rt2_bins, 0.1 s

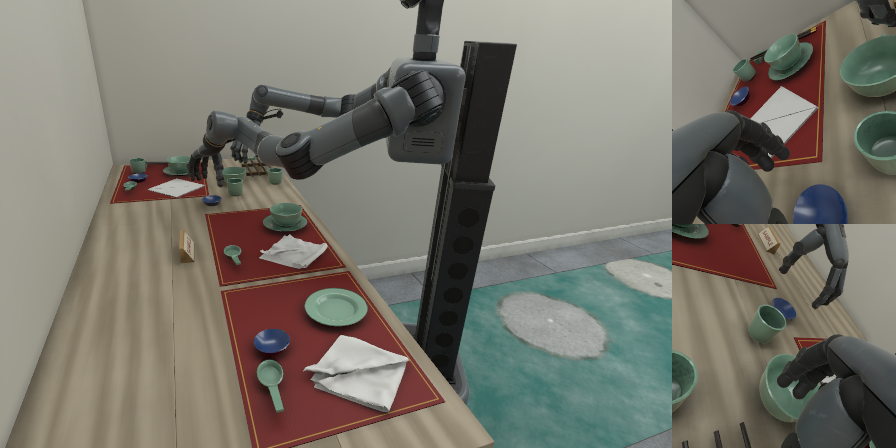R 619 -332 870, -1 0 -100, 39 92 0, 71, tips 17 3 124, 28 91 125, 6 91 125, -17 91 121. L 678 -58 867, -1 0 -100, -81 58 0, 82, tips 17 2 123, 28 -95 125, 6 -96 125, -17 -96 121. Base. Camera 202 1189 1319, 5 -91 -42, -100 -7 5

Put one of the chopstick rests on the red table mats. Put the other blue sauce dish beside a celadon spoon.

0 141 126 128 128 128 113 66 128 128 128 128 128 128 128 128 128 128 128 128 128 128 128 128 128 128 38 128 128 128 128 128 128 128 128 128 128 128 128 128 128 128
